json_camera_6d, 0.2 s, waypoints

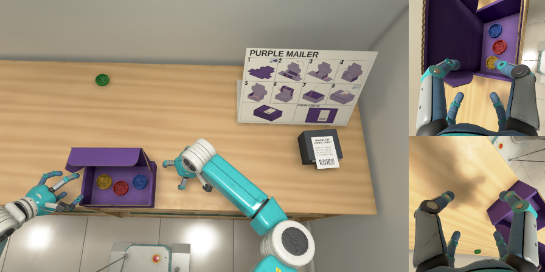R -68 106 921, -26 26 93, -96 -20 -21, 102, tips 0 -58 123, 58 0 123, 0 58 124, -57 0 124. L -401 148 845, 38 -27 89, 70 71 -8, 81, tips 0 48 123, 46 0 123, 0 -46 123, -46 0 123. Base. Camera 1845, 1 -34 -94
{"right": {"position": [-0.068, 0.106, 0.921], "rotation": [-0.135, 0.944, -0.299, -0.957, -0.203, -0.209], "gripper": 0.102, "thumb": [0.000, -0.058, 0.123], "index": [0.058, 0.000, 0.123], "middle": [0.000, 0.058, 0.124], "ring": [-0.057, 0.000, 0.124]}, "left": {"position": [-0.401, 0.148, 0.845], "rotation": [0.608, -0.652, -0.453, 0.699, 0.710, -0.083], "gripper": 0.081, "thumb": [0.000, 0.048, 0.123], "index": [0.046, 0.000, 0.123], "middle": [0.000, -0.046, 0.123], "ring": [-0.046, 0.000, 0.123]}, "base": [0.000, 0.000, 0.000]}

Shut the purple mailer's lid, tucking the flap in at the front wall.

{"right": {"position": [-0.067, 0.104, 0.940], "rotation": [-0.017, 0.960, -0.279, -0.977, -0.076, -0.201], "gripper": 0.102, "thumb": [0.000, -0.058, 0.123], "index": [0.058, 0.000, 0.123], "middle": [0.000, 0.058, 0.123], "ring": [-0.058, 0.000, 0.124]}, "left": {"position": [-0.443, 0.118, 0.855], "rotation": [0.491, -0.684, -0.539, 0.620, 0.709, -0.336], "gripper": 0.081, "thumb": [0.000, 0.048, 0.123], "index": [0.045, 0.000, 0.123], "middle": [0.000, -0.045, 0.123], "ring": [-0.045, 0.000, 0.123]}, "base": [0.000, 0.000, 0.000]}
